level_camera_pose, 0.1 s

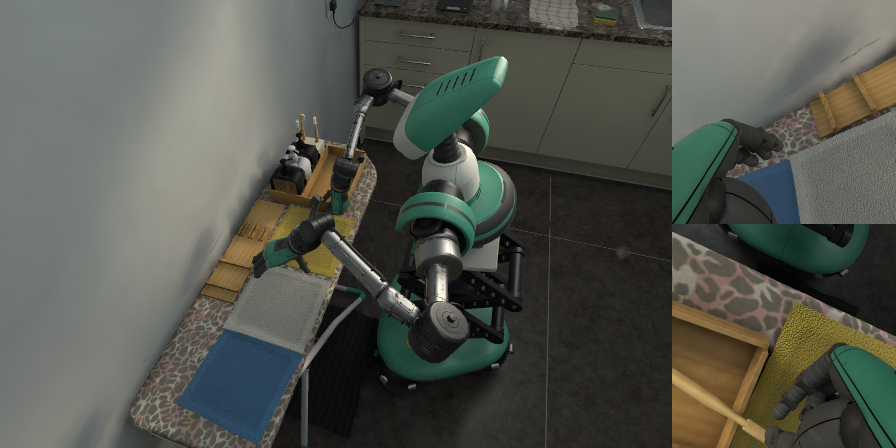R -84 1073 1002, -67 62 40, 49 78 -40, 0, tips 15 36 124, 16 58 125, 7 44 74, -10 41 65, -22 39 59. L -176 908 627, 0 100 0, 99 0 -13, 96, tips 15 12 123, 21 -106 124, 4 -107 125, -13 -107 122, -28 -105 102. Base. Camera 1903, -4 76 65, 100 5 0
R479768501433562540549578460000t500500500i500500500m500500500r500500500l500500500 L456727407500600500599500487096t500500500i500500500m500500500r500500500l500500500 B500500500

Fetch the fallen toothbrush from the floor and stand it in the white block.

R479767500437568539553573457004t500497500i499503500r500500501 Li500500501
